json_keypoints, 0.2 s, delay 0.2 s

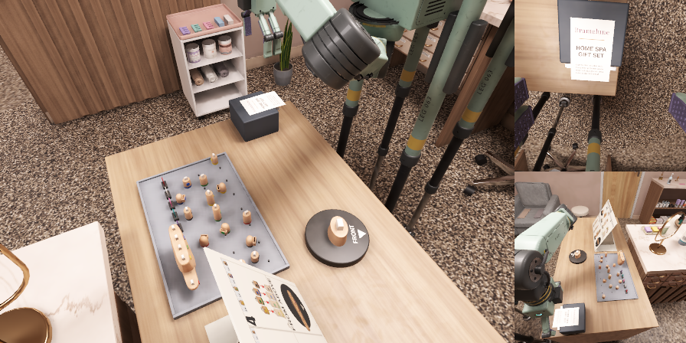R 454 -161 244, 0 0 -100, 0 -100 0, 120. Base. Camera 834 568 658, -30 -61 -74, -88 47 -3
{"arm": {"points": [454.0, -160.9, 363.9, 453.9, -90.7, 244.0, 453.9, -230.7, 243.8]}, "base": [0.0, 0.0, 0.000]}

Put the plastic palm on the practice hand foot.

{"arm": {"points": [453.7, -159.9, 364.2, 453.7, -89.9, 244.2, 453.7, -229.9, 244.2]}, "base": [18.1, -25.8, 0.000]}
